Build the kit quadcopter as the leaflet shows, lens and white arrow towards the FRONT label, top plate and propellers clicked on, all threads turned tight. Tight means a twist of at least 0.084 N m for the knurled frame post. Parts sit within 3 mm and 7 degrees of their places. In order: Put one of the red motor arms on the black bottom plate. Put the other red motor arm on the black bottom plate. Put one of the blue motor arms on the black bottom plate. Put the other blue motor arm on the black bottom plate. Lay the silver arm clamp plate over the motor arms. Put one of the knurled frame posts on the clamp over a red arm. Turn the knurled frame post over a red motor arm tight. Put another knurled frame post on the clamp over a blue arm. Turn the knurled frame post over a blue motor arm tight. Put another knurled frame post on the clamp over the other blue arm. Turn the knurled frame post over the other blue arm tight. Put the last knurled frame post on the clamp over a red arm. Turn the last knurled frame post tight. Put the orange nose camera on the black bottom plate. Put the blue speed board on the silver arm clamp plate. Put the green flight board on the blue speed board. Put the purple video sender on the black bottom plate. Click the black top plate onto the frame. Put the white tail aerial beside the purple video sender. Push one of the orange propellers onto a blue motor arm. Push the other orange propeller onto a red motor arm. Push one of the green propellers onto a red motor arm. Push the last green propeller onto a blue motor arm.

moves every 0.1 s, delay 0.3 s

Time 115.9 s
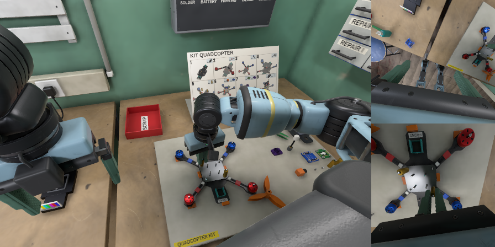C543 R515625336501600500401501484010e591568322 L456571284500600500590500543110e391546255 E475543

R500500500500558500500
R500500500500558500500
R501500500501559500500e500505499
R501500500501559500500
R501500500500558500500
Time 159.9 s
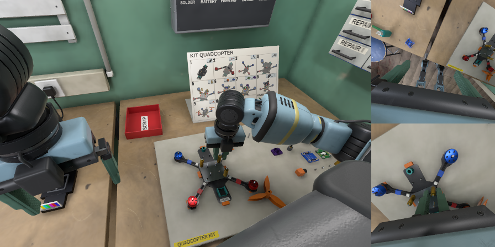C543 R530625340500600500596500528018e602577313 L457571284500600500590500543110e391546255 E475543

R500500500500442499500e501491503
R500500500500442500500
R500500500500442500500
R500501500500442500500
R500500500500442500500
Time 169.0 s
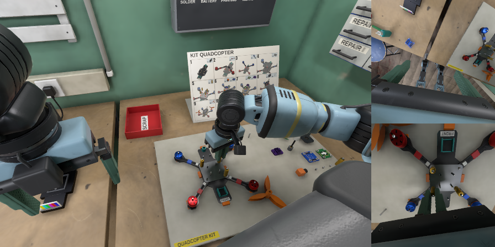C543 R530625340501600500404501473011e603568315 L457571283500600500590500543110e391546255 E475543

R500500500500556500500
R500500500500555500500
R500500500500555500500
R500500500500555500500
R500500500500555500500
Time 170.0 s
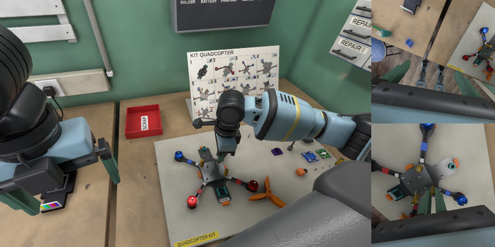C543 R530625340500600500521500598011e603573314 L457571283500600500590500543110e391546255 E475543

R500500500500555500500
R500500500500556500500e500504498
R500500501500556500500
R500500500500555500500
R500500500501552500500
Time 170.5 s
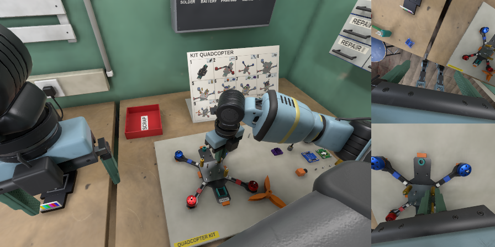C543 R530625340500600500595500532011e602576313 L457571283500600500590500543110e391546255 E475543

R499500500501533500500
R499500500500513500500
hold
R499500500500500501500
hold
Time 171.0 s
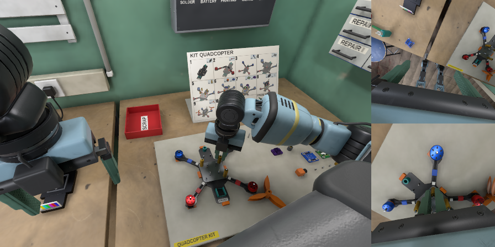C543 R531625340501600500593499464011e601579312 L457571284500600500590500543110e391546255 E475543

hold
R499500500500500501510
hold
R499500500500499500500
hold
R500499500500500500500
R500491500
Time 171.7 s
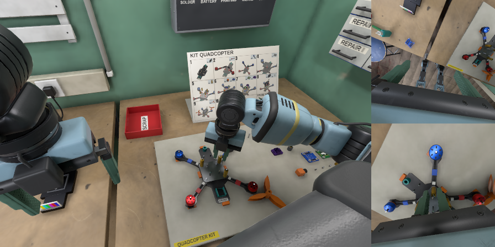C543 R530625340500600500593500463020e602579312 L457571284500600500590500543110e391546255 E475543

R503482500500498500500
R519479500500490500500
R537483500500482500503
R548489499500476500500
R552494499500474500500
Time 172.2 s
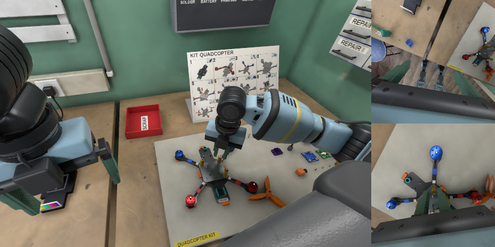C543 R532620340500600500594500467020e604576311 L457571284500600500590500543110e391546255 E475543

R553497500499474500500
R553499500499474500500
R554499500500474500500
R554499499500474500500
R554500499500474500500
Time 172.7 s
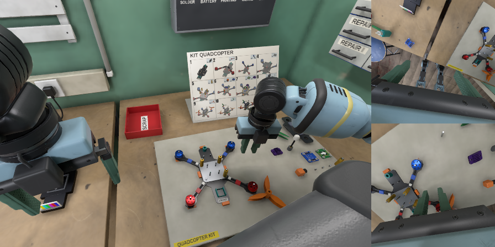C543 R558616340500600500599500511023e626560298 L457571284500600500590500543110e391546255 E475543

R554500500500474500500
R553500500500474500500
R553500499500474499500e509471476
R554500499500474499500e507475477
R554500500500474500500e505479480
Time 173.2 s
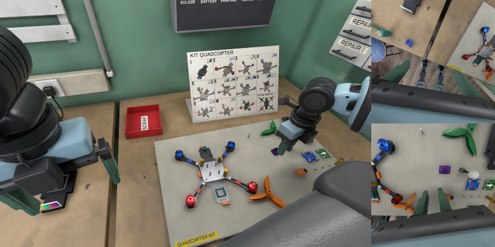C543 R587616339499600500583501556023e637539282 L457571284500600500590500543110e391546255 E475543

R554501500500473500500e503483484
R553503500500473500500e502488488
R552506499500474500500e502493490
R548507499500476499500
R535510499500481499500
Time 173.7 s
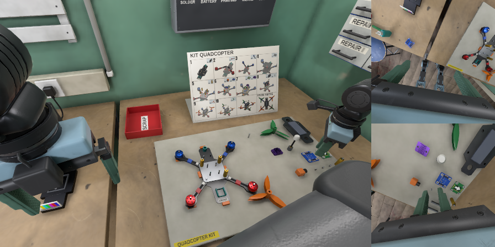C543 R616616339499600499547501588023e639529273 L457571284500600500590500543110e391546255 E475543

R522511500500487500500
R510507500
R502502500500498499500
R499500500
hold
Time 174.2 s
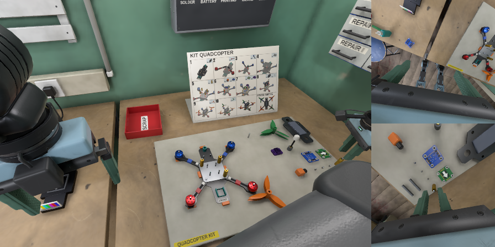C543 R635621339499600499515501599023e640529271 L457571284500600500590500543110e391546255 E475543

R500501500
R500506500
R500511500
R500513500
R500512500
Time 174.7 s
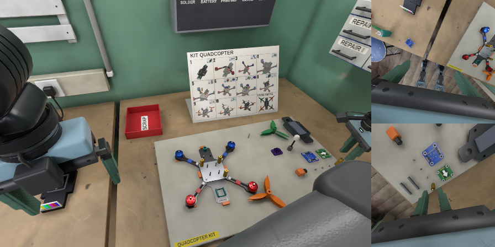C543 R635621339500600499515501599023e640529272 L457571284500600500590500543110e391546255 E475543

R500510500
R500508500
R500505500
hold
hold
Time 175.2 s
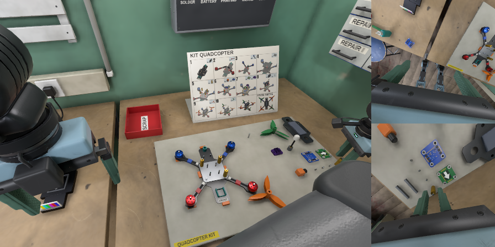C543 R635627339500600499515501599023e640532274 L457571284500600500590500543110e391546255 E475543

R500500500500500500476
hold
hold
hold
hold
